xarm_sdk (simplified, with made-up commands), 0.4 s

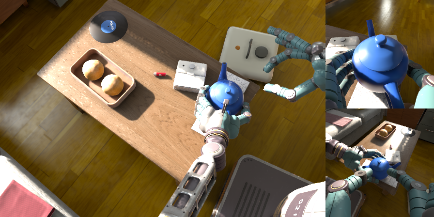R 370 -403 785, 75 27 -60, 35 -94 2, 45, tips 0 -38 232, 37 164 206, 0 35 235, -37 164 206. L 490 -350 555, 14 -81 -57, -99 -17 0, 148, tips 0 91 232, 37 -81 235, 0 -85 234, -37 -74 235. Camera 459 158 1727, 20 -29 -93, -89 -44 -5
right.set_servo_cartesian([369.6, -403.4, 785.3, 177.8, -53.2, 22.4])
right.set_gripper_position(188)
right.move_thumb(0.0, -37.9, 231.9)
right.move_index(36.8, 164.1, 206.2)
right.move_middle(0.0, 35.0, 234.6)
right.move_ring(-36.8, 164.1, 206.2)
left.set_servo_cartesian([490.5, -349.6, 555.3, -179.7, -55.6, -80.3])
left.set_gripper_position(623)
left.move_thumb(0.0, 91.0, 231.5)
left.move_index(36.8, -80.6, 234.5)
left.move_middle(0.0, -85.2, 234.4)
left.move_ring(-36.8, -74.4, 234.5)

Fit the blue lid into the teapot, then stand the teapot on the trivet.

right.set_servo_cartesian([369.4, -403.7, 785.4, 177.8, -53.2, 22.4])
right.set_gripper_position(191)
right.move_thumb(0.0, -38.0, 231.8)
right.move_index(36.9, 163.8, 206.1)
right.move_middle(0.0, 35.6, 234.5)
right.move_ring(-36.9, 163.8, 206.1)
left.set_servo_cartesian([490.2, -349.7, 556.3, -179.8, -55.3, -80.2])
left.set_gripper_position(648)
left.move_thumb(0.0, 94.6, 231.3)
left.move_index(36.9, -83.2, 234.4)
left.move_middle(0.0, -87.9, 234.2)
left.move_ring(-36.9, -77.0, 234.5)
